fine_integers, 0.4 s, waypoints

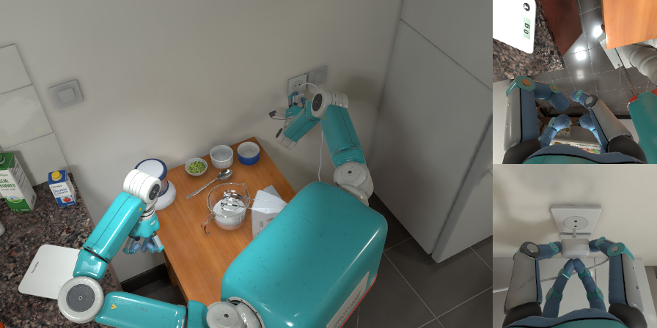R 508 -687 178, 37 -93 0, -66 -26 71, 22, tips 0 -32 122, 33 0 122, 0 3 119, -5 0 120. L 370 228 381, -2 24 -97, 10 -96 -25, 6, tips 0 0 123, 19 0 91, 0 -19 91, -19 0 91. Base. Camera -345 597 1561, 44 -49 -75, -77 -64 -3
50753,-68721,17843,16086,-3314,8990,2156,0,-3171,12182,3342,0,12246,0,325,11919,-533,0,12001,36953,22794,38115,-28893,-1546,146,640,0,40,12325,1934,0,9092,0,-1940,9094,-1920,0,9058,0,0,0

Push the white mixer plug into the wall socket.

50937,-72412,17993,16014,-3362,9024,688,0,-238,10710,-949,0,9655,0,-2719,8747,2751,0,8631,36948,22806,38112,-28893,-1547,153,608,0,20,12313,1918,0,9122,0,-1926,9078,-1931,0,9051,0,0,-4
